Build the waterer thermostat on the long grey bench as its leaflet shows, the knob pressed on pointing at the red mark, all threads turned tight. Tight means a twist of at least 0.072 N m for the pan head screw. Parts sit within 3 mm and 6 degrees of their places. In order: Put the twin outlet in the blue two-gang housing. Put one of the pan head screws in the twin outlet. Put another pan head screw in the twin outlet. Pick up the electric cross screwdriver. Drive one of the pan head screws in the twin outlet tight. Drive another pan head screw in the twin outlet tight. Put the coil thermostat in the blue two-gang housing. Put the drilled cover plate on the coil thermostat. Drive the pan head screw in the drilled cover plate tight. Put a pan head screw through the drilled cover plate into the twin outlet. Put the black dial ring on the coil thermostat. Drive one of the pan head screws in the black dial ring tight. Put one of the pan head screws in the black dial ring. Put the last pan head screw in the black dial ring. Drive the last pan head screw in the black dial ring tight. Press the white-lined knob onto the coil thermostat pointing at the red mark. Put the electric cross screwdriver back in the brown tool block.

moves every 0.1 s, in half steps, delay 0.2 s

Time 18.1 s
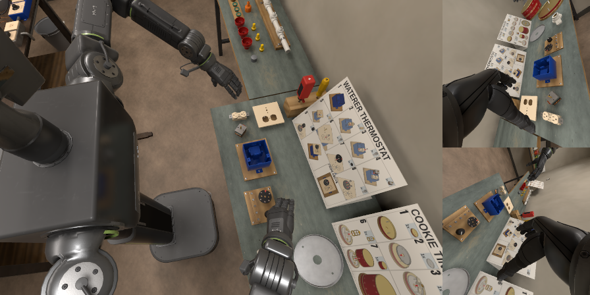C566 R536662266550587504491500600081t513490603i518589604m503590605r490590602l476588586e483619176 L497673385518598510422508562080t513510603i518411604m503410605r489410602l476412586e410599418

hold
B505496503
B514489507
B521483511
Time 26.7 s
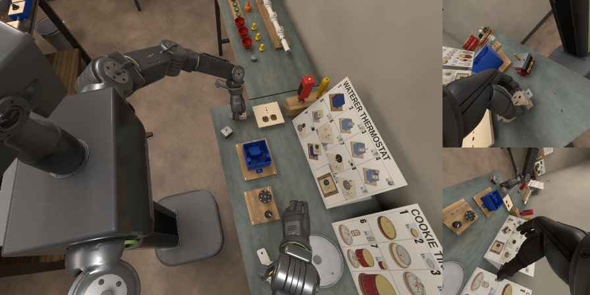C566 R545662265550587506488500599081t513490603i518589604m503590605r489590602l476588586e495619174 L507733395501600501487499599025t513480604i520442605m505442605r492467550l482467546e451645399

L498486499r500499499l500499499
L498474499t502481494i499511497m500508497
L500462494t502485496i499509498m500507498r500499499l500499499
L504450474500498500500l500499499
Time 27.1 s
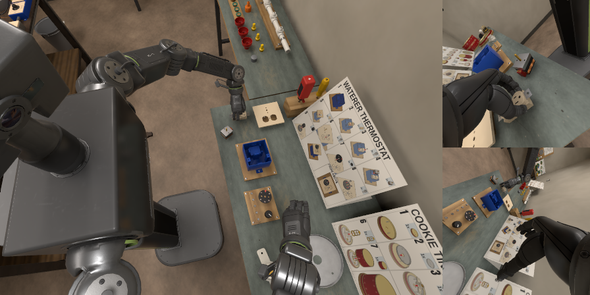C566 R545662265550587506488500599081t513490603i518589604m503590605r489590602l476588586e495619174 L507733395500600501487499599025t513480604i520442605m505442605r492466549l482466544e451645399

L511444451r500499499
L518440424500496500500
L524440405500494500500t501482495i498511497m500508497
L527438395t501480494i498512497m500510496r499499499e501476511
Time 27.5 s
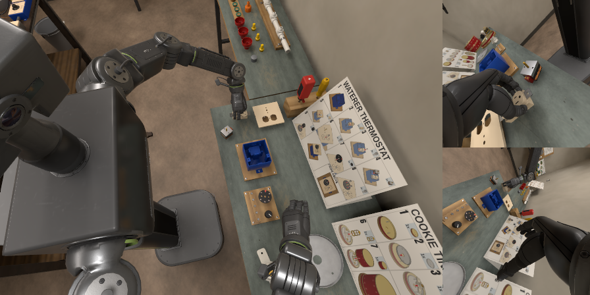C566 R545662265550587506488500599081t513490603i518589604m503590605r489590602l476588586e495619174 L508726392500600501487499599026t513480604i520442606m505442605r492465548l482465543e447641403

L529438390498494499500t501477493i498513496m500511496e510480507
L527438389498494499500
L527440389498494499500
L528448387498494499500
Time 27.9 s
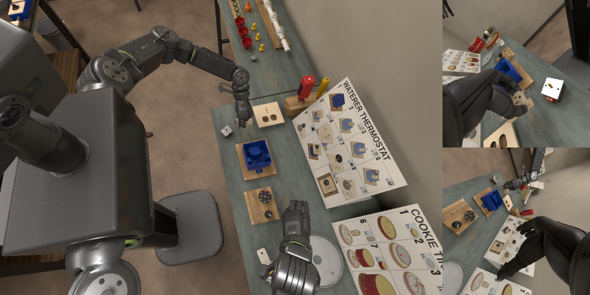C566 R545662265550587506488500599081t513490603i518589604m503590605r489590602l476588586e495619174 L513716375500600502483498599026t513480604i520442605m505442605r491464547l482465543e446637405

L530458386
L531474384498496499500
L531486384498496499500
L529496383e556526461
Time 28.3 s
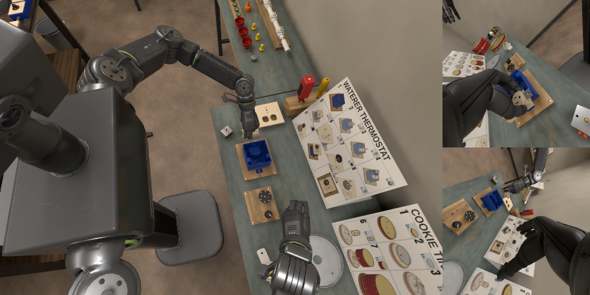C566 R545662265550587506488500599081t513490603i518589604m503590605r489590602l476588586e495619174 L517708357500600502480499598025t513481604i520442605m505442605r491464547l482465543e450636405

L528502387499496497500e557524459
L519510414e545522464
L510514449
L503514478
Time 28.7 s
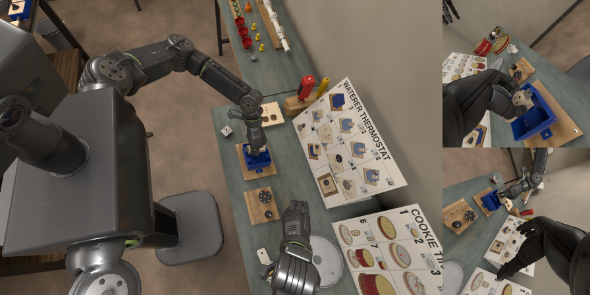C566 R545662265550587506488500599081t513490603i518589604m503590605r489590602l476588586e495619174 L522708339500600501478499598025t513481604i520442605m505442605r491464547l482465543e459640399

L500512494
L498508499500500500500
hold
hold
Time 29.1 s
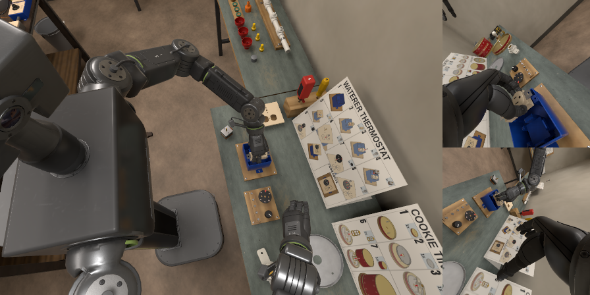C566 R545662265550587506488500599081t513490603i518589604m503590605r489590602l476588586e495619174 L523710334501600501478499598025t513481604i520442605m505442605r491464547l482465543e462643396

hold
hold
L497500501498504499500
L497502503498506499500
L496504505498510499500
